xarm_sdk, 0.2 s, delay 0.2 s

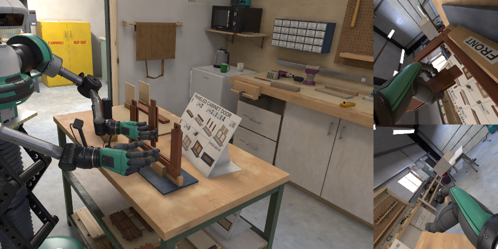R 675 -264 298, 71 71 0, 71 -71 5, 71, tips 15 4 125, 24 90 125, 6 89 125, -10 40 66, -21 39 60. L 585 161 176, 72 69 -2, -69 72 -2, 42, tips 17 -23 125, 28 -80 126, 2 -79 125, -10 -40 66, -22 -39 60. Base. Camera 874 -1052 700, -10 93 -37, 99 13 6
right.set_servo_cartesian([674.8, -263.8, 298.3, 87.3, -87.4, 137.7])
right.set_gripper_position(627)
right.move_thumb(15.3, 3.8, 124.6)
right.move_index(23.9, 89.7, 125.2)
right.move_middle(6.3, 89.5, 125.4)
right.move_ring(-10.0, 40.3, 66.3)
right.move_little(-21.4, 39.0, 59.9)
left.set_servo_cartesian([584.5, 161.4, 176.1, -132.8, 88.7, -89.0])
left.set_gripper_position(369)
left.move_thumb(17.5, -23.0, 124.8)
left.move_index(28.4, -80.4, 125.7)
left.move_middle(2.4, -78.9, 125.4)
left.move_ring(-9.7, -40.3, 66.4)
left.move_little(-21.5, -38.9, 59.7)
base.move(0.0, 0.0, 0.0)

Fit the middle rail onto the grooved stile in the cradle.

right.set_servo_cartesian([674.5, -263.8, 298.1, 87.3, -87.4, 137.7])
right.set_gripper_position(624)
right.move_thumb(15.2, 3.9, 124.6)
right.move_index(24.2, 89.0, 125.3)
right.move_middle(6.1, 89.0, 125.4)
right.move_ring(-10.0, 40.4, 65.9)
right.move_little(-21.2, 39.0, 60.2)
left.set_servo_cartesian([586.3, 154.7, 169.0, 84.9, 86.8, -230.9])
left.set_gripper_position(239)
left.move_thumb(20.6, -57.9, 111.7)
left.move_index(24.6, -61.6, 122.9)
left.move_middle(3.6, -62.0, 120.9)
left.move_ring(-9.7, -40.4, 65.3)
left.move_little(-20.5, -38.9, 59.7)
